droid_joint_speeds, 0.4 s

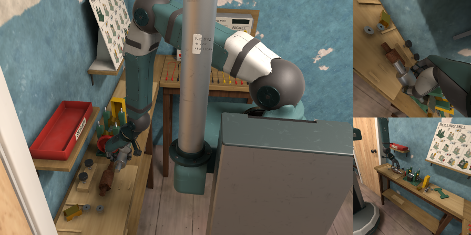R joints -64 67 109 -28 -34, 281 436 100, 31 -13 -94, -2 99 -15, 36, tips 17 22 124, 24 73 125, 6 73 125. Torso joints 935. Base. Camera -538 160 890, 81 7 -58, 11 -99 2

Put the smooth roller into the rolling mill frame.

[0.22, -0.29, -0.23, 0.65, -0.16, 0.78, -0.001, -0.002, 0.002, 0.000, -0.004, 0.000, 0.000, 0.000, 0.000, 0.000, 0.000, 0.000, 0.000]
